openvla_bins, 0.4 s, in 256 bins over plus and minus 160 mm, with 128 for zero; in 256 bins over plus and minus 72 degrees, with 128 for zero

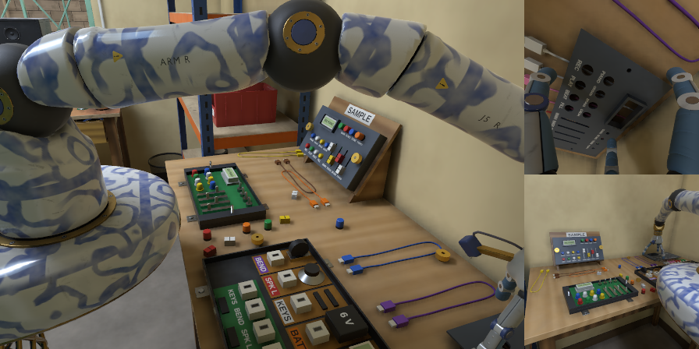R 359 221 447, 6 92 38, 94 -18 28, 142, tips 0 -88 144, 76 43 143, -76 44 144. Base. Camera 426, 1 -90 -43

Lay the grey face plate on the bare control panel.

127 141 134 128 128 129 251 128 138 130 121 124 131 136 123 130 128 128 128
